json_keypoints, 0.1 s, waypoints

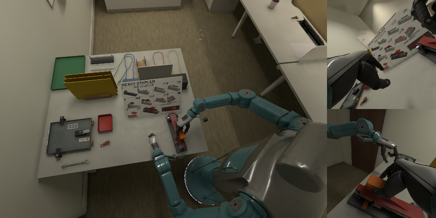R 450 91 992, -36 36 -86, 48 86 16, 18, tips 15 24 124, 16 69 125, 6 45 63. L 547 254 993, 40 -14 -91, -85 31 -42, 19, tips 15 -23 124, 16 -71 125, 6 -43 74. Base. Camera 362 402 1966, 27 -32 -91, -69 -72 5
{"right": {"points": [493.4, 47.7, 1095.6, 440.9, 74.3, 989.3, 459.0, 106.9, 995.3], "thumb": [15.2, 24.0, 123.9], "index": [16.0, 68.7, 124.9], "middle": [6.4, 44.9, 62.5]}, "left": {"points": [499.0, 270.8, 1101.3, 530.2, 259.9, 984.3, 563.6, 247.7, 1001.0], "thumb": [15.1, -22.8, 124.1], "index": [15.5, -71.0, 124.9], "middle": [6.2, -43.2, 74.0]}, "base": [0.0, 0.0, 0.000]}

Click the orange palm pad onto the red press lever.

{"right": {"points": [493.1, 47.8, 1096.1, 444.2, 80.5, 990.8, 455.8, 100.7, 994.4], "thumb": [17.0, 47.1, 117.0], "index": [18.3, 48.2, 118.5], "middle": [6.3, 45.0, 63.3]}, "left": {"points": [499.8, 271.1, 1101.6, 530.2, 259.8, 984.4, 563.5, 247.6, 1000.8], "thumb": [14.8, -22.3, 124.1], "index": [15.4, -70.8, 124.9], "middle": [6.1, -43.2, 73.8]}, "base": [0.0, 0.6, 0.000]}
